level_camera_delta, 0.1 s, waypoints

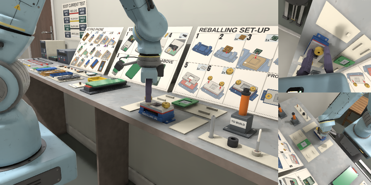R 31 182 620, 1 100 0, 3 0 100, 29. Camera 237, 0 27 96, 100 -2 0

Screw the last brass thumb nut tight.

R495502500500469500500
